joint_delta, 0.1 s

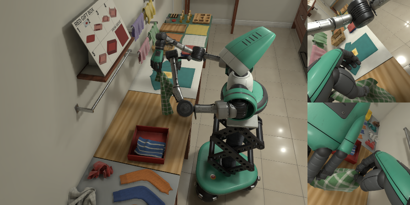R joints 93 16 -43 62 90 -102 -39, 556 -51 375, 0 -1 -100, 6 100 -1, 0, tips 17 47 121, 21 59 126, 5 54 124, -12 51 122, -28 52 109. L joints 91 17 -49 90 96 -94 -17, 433 -50 378, 0 -1 -100, 2 100 -1, 57, tips 15 -11 124, 21 -83 126, 4 -83 125, -12 -84 121, -28 -86 109. Torso joints 257. Base. Camera 209 1222 1303, 22 -70 -68, -97 -26 -6

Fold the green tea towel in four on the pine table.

R498501506501504504500500t505533479i498474488m500491496r500500500l500500500 L488515512515503512526499t500500500i500499500m500500500r500500500l500501500
